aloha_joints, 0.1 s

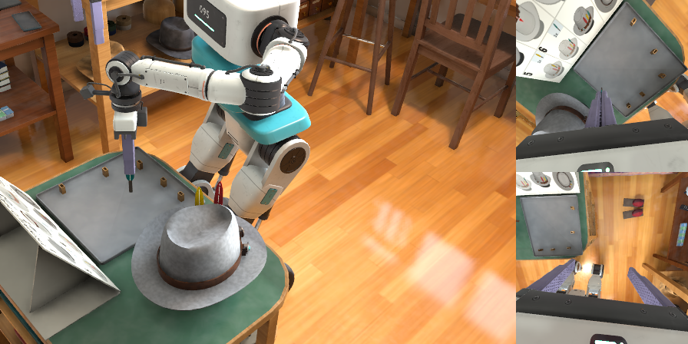R joints 131 33 -103 95 -55 97 -119, 417 -143 356, 0 0 -100, 0 -100 0, 128. L joints 108 44 -104 99 96 -89 24, 491 242 190, 7 10 -99, -47 -87 -12, 1. Torso joints 317. Base. Camera 909 1291 1164, -46 -60 -66, -83 56 7
[1.887, 0.769, -1.823, 1.723, 1.677, -1.549, 0.427, 0.01, 2.282, 0.576, -1.792, 1.664, -0.967, 1.699, -2.081, 1.00, 0.317, 0.000, 0.000, 0.000]

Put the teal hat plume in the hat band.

[1.940, 0.896, -1.869, 1.810, 1.673, -1.601, 0.613, 0.00, 2.281, 0.576, -1.793, 1.667, -0.969, 1.697, -2.079, 1.00, 0.318, 0.000, 0.000, 0.000]
